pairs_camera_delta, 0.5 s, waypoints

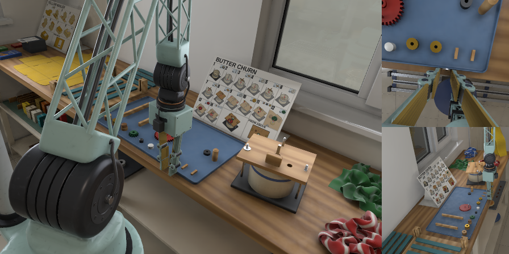R -78 135 1060, -7 85 53, 74 40 -54, 30. Base. Camera 716, 7 -85 -53

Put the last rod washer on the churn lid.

position x=+0 y=+4 z=+3 rotation rx=+0.1 ry=-0.2 rz=+0.1 | base forward=+0 left=+0 turn_left=+0.0
